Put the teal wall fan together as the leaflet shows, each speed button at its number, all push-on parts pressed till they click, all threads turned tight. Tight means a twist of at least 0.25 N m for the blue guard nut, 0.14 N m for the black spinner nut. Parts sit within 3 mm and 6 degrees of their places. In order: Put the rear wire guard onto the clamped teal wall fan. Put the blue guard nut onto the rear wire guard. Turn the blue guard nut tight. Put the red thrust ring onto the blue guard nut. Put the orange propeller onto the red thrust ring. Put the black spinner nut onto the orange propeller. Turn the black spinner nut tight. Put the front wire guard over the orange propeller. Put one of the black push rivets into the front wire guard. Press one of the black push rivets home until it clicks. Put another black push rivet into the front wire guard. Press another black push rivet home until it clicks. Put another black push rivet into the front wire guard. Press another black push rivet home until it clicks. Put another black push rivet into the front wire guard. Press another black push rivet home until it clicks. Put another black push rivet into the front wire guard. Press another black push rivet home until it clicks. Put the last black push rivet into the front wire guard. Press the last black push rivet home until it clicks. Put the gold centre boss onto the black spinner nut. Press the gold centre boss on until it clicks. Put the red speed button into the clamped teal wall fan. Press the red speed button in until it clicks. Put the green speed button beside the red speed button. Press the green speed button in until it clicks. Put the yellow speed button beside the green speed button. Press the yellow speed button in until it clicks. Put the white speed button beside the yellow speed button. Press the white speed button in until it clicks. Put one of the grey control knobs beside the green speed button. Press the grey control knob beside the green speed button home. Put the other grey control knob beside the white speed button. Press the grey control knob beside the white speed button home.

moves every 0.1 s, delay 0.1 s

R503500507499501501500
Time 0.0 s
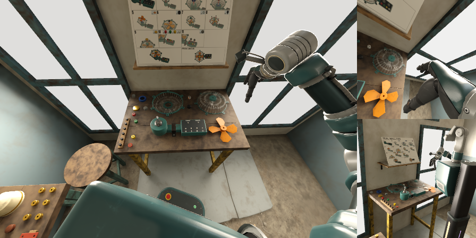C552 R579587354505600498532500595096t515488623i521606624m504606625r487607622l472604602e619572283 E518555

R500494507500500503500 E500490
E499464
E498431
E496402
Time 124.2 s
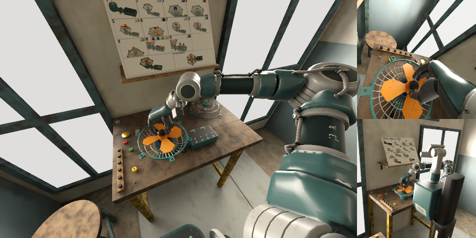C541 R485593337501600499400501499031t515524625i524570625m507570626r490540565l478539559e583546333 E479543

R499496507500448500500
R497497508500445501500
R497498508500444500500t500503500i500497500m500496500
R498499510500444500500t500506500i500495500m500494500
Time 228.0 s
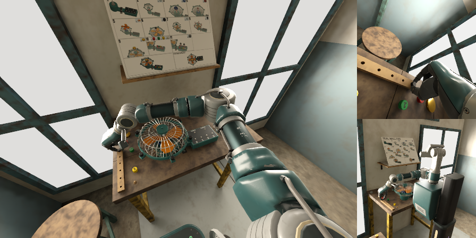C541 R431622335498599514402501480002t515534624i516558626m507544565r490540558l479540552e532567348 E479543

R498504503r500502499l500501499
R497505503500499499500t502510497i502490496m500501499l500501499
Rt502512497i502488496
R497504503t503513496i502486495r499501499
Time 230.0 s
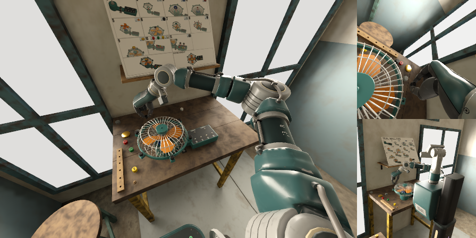C541 R466591362494598518401497484002t516534624i516558626m507545563r490543556l478541551e562557344 E479543

R521498514t501511497i502489497
R511505512497500498500t500508498i501492498
hold
R501501512i501491497
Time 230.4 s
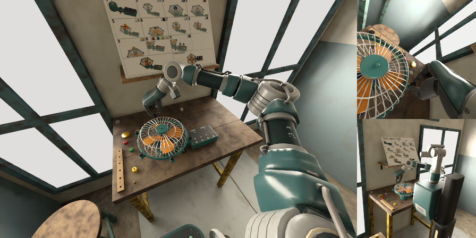C541 R474592363498599514402500480002t515534624i516559626m507545564r490543556l478541551e567557342 E479543

hold
hold
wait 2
R500498512
R500498514
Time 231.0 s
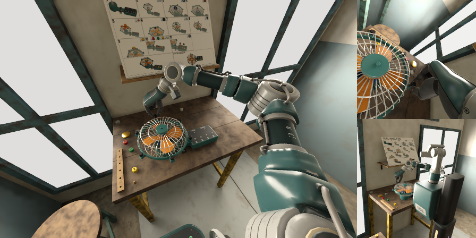C541 R474593363498599514402501480002t515534625i516558626m507545564r490543556l478541551e567557342 E479543

hold
hold
hold
R499500513
R499501513
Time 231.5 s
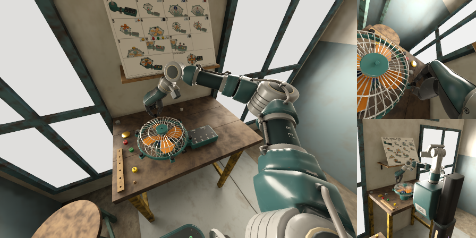C541 R474592364498599514402501480002t515534625i516558626m507545564r490543556l478541551e567557342 E479543

R499503514
R499503514
hold
hold
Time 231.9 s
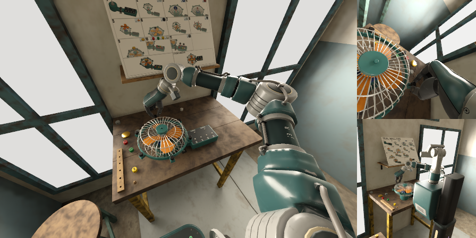C541 R474594364498599514402501480002t515534625i516558626m507545564r490543556l478541551e566558342 E479543

hold
R500500512
R500502512
R500503513
R500503513
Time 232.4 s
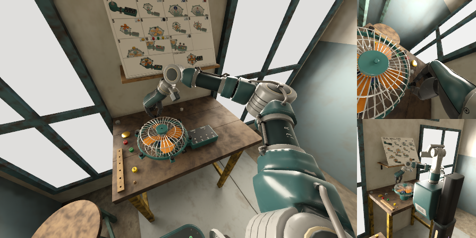C541 R474595364498599514402501480002t515534625i516558626m507545564r490543556l478541551e566558343 E479543

R500501513
hold
hold
R501500513
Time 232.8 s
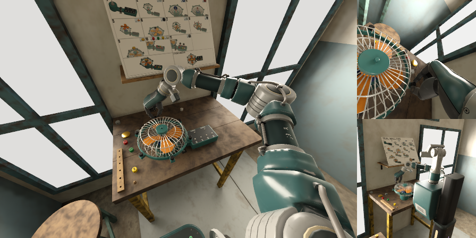C541 R474596364498599514402501480003t515534625i516558626m507545564r490543556l478541551e566558343 E479543

R501502513
hold
R500501513
hold
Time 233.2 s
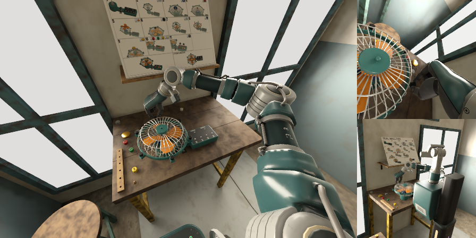C541 R474597364498599514402501480003t515534625i516558626m507545564r490543556l478541551e567559342 E479543

R500499513
Rt500506498i501494498
Rt500502499i500498499
R500499513t500499500i500501500
Rt500499500i500501500
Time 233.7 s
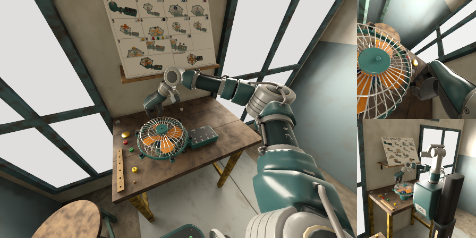C541 R474597364498599514402501480003t515533624i516558626m507545564r490543556l478541551e566559343 E479543

Rt500499500i500502500
Rt500498500i499503500
Rt500496500i499506500m500499501r500499501l500499501
Rt500497500i499504500m500498504r500497503l501498503
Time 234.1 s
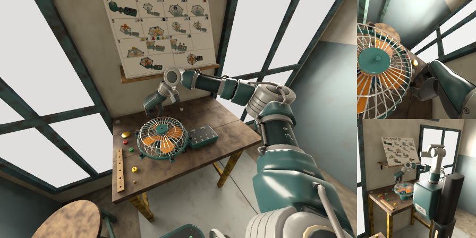C541 R474597364498599514402501480007t515531625i515561626m507545564r490543556l478541551e566559343 E479543

Rt500499500i500502500m500499503r500498506l500498505
Rm499500507
Rr500500503l500500502
Rm500500505r500500502l501500502
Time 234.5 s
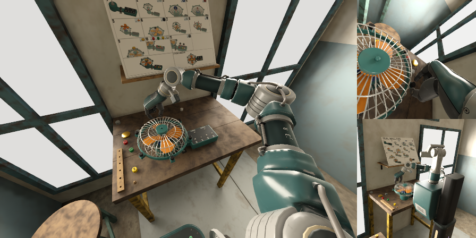C541 R474597364498599514402501480010t515529625i515564626m507543568r490540561l478539556e566559343 E479543

Rr500500502
R501495513m500500502r500500502l501500502
R500492512r500500502
R499489512r500500502l500500502
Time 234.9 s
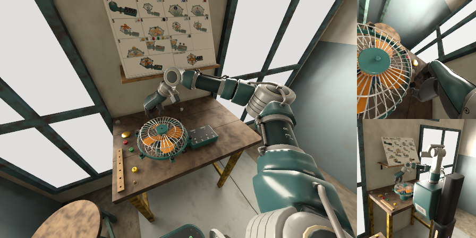C541 R474596364498599514402501480010t515529625i515564626m506543574r490540564l479539558e567559342 E479543

R497490511
R491492510
R486497508
R489501509
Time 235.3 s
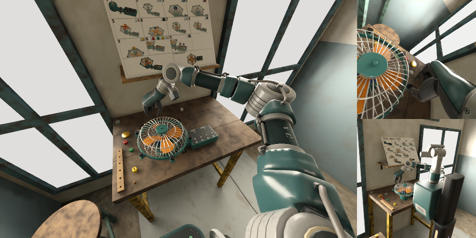C541 R472594364498599514402501480010t515529625i515564626m506543574r490540566l478539560e565558343 E479543

R496503511
R500505513
R500508513
R500511514e528489488
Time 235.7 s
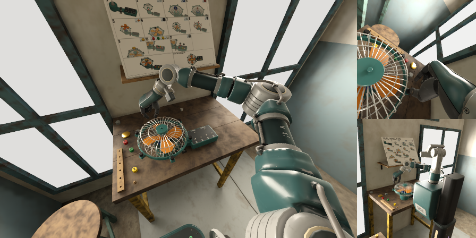C541 R469594363498599514402500480010t514529624i515564626m506543574r490540566l478539560e563558344 E479543

R500513515t501501500e528489488
R500514516t502501500
R501513516
R501506517t504502500
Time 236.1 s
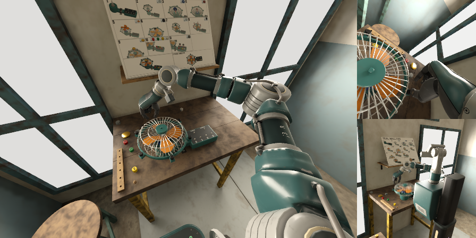C541 R469595363497599515402501479011t512528624i515564626m506543574r490540566l478539560e563558345 E479543

R501498517t505503500
R501497517t506503500
R501497516t505503500
Rt503502500
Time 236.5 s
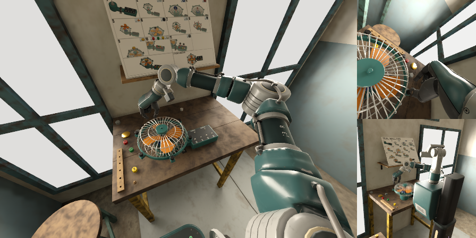C541 R469594362498599514402501479010t516529624i515564626m506543574r490540566l478539560e563557344 E479543

hold
R500497513t498499500
R498494512
R495490511501503501500t498497500i500502500
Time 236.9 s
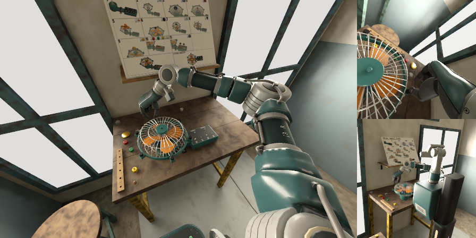C541 R469594363498599514402501480008t518531624i515564626m506543574r490540566l478539560e563558344 E479543

R485489508504504502500t499492500i500507500
R475491504507505504500t499487500i500513500
R467497502507506505500t499484500i499516500e511480494
R464503504505507505500e506480496
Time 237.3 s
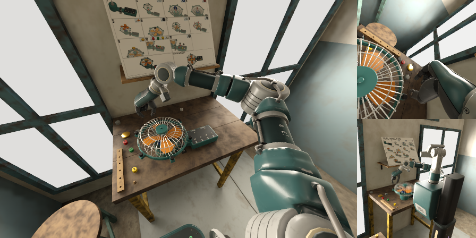C541 R464591361496598519402499482020t515522624i515572626m506543574r490540566l478539560e561556344 E479543

R463514506500508504500
R464524508496509503500
R465535511493509502500
R466541514491510502500
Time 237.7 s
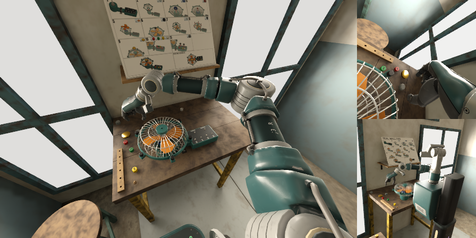C541 R450597359492597522401494490037t515511624i515583626m506543574r490540566l478539560e552557347 E479543

R467543518491509500500
R469539525491508498500
R472531535492505496500
R478524544493504494500e484490501
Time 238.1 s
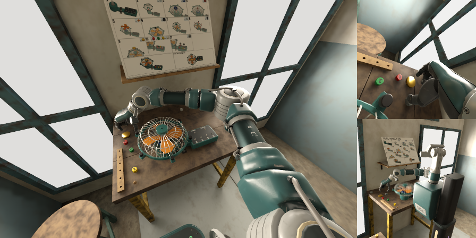C541 R437613358493599509400493499037t515511624i515583626m506543574r490540566l478539560e539566348 E479543

R486517546496504494500e492484501
R494512543499504495500e506481501
R501506539501505497500e518482502
Re525480503
